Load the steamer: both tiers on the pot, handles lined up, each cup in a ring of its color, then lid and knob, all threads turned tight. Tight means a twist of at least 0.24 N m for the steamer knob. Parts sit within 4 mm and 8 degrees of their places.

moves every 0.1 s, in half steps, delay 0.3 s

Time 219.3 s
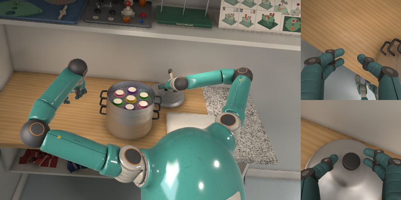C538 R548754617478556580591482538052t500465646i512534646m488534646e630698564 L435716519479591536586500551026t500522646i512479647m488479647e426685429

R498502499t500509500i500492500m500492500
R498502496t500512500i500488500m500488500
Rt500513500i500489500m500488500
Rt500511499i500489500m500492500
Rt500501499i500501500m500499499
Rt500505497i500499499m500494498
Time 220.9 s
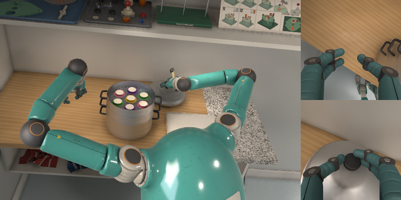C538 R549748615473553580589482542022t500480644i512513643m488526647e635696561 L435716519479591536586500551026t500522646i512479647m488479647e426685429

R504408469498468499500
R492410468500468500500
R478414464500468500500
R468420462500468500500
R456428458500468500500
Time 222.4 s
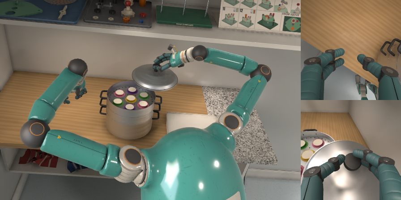C538 R526701580421553530524482595022t500480644i512512643m488526647e644684552 L435716519479591536586500551026t500522646i512479647m488479647e426685429

R496500495500498500500
R501498498
hold
hold
hold
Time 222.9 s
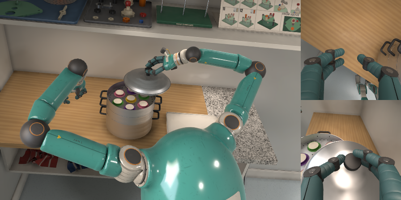C538 R518702573418553521513482597022t500480644i512512643m488526647e639682554 L435716519479591536586500551026t500522646i512479647m488479647e426685429

Rt500511497m500481494
hold
R494498494
R484498477503500499500
R471498461504500498500
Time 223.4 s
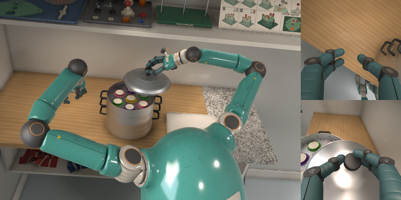C538 R518702573418553521513482597022t500480644i512512643m488526647e639682554 L435716519479591536586500551026t500522646i512479647m488479647e426685429

R459498446505500496500
R453498440505500496500
R454498438505500496500
R458498443504500498500e447470503
R466498453
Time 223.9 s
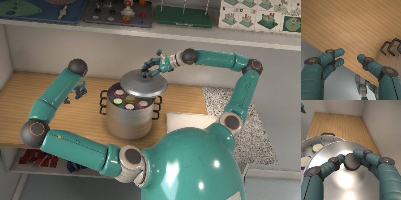C538 R512702565419554522513479597022t500480645i512512643m488526647e633680556 L435716519479591536586500551026t500522646i512479647m488479647e426685429

R476498465
R482498476
R487500484
R490502486
R493504488
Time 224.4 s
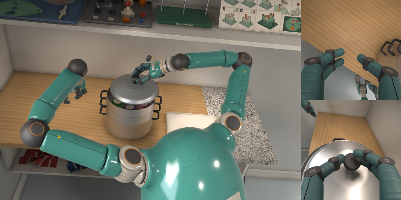C538 R502702552420555523512477596022t500480645i512512643m488526647e620673557 L435716519479591536586500551026t500522646i512479647m488479647e426685429

R496508495
R498514499
R500516500
R501512498
hold
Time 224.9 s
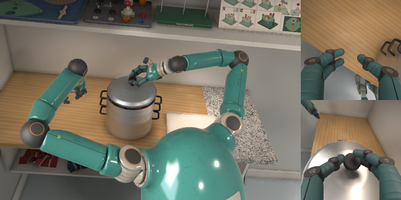C538 R499703548420555523512476596022t500480645i512512643m488526647e616673558 L435716519479591536586500551026t500522646i512479647m488479647e426685429

hold
hold
R499502502t500507498i500499500m500489497
R497504501t500501500i500499500m500499500
R498504499t500499500i500502500m500501500
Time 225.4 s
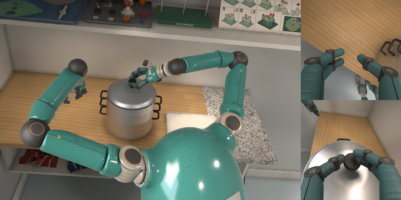C538 R499706548420555523512477596022t500480645i512512643m488526647e616674558 L435716519479591536586500551026t500522646i512479647m488479647e426685429

Rt500498500i500504500m500503500
R502500501t500496500i500505501m500503500
R504498501t500492500i500511502m500507500
R514492497t500484500i500520503m500514500
R526488493t500485500i500521502
